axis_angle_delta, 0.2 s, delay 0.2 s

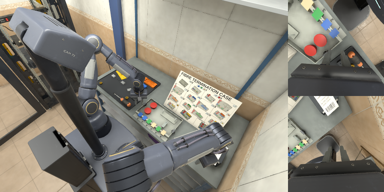R 242 -400 251, 0 0 -100, -50 -86 0, 26. L 370 88 91, -1 -1 -100, -70 72 0, 30. Base. Camera -74 -364 902, 48 44 -76, 69 -72 2

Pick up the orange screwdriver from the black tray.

right position: 0.0 0.0 0.0; rotation: -0.95 -0.33 0.02 0.1
left position: -1.2 6.0 0.0; rotation: 0.02 0.00 1.00 17.9
base: 0.0 0.0 0.0
